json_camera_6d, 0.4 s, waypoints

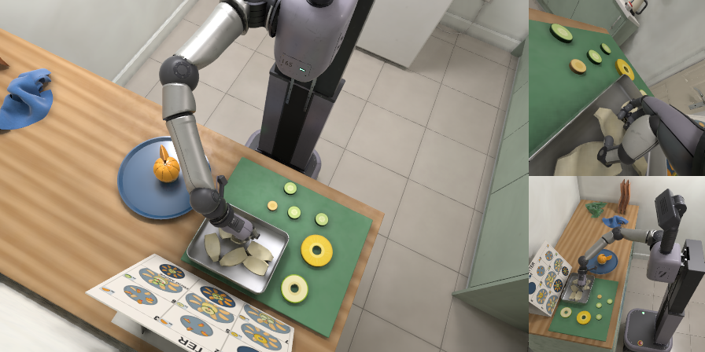R -64 158 1012, -9 42 90, 91 41 -10, 21, tips 14 15 91, 14 61 91, 5 37 58, -8 35 50. Base. Camera 1016, 10 -42 -90
{"arm": {"position": [-0.064, 0.158, 1.012], "rotation": [0.411, -0.807, 0.423, 0.906, 0.411, -0.098], "gripper": 0.021, "thumb": [0.014, 0.015, 0.091], "index": [0.014, 0.061, 0.091], "middle": [0.005, 0.037, 0.058], "ring": [-0.008, 0.035, 0.050]}, "base": [0.000, 0.000, 0.000]}

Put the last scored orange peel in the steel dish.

{"arm": {"position": [-0.064, 0.158, 1.012], "rotation": [0.411, -0.807, 0.424, 0.907, 0.411, -0.098], "gripper": 0.022, "thumb": [0.014, 0.014, 0.091], "index": [0.014, 0.063, 0.092], "middle": [0.005, 0.037, 0.058], "ring": [-0.008, 0.035, 0.050]}, "base": [0.000, 0.000, 0.000]}
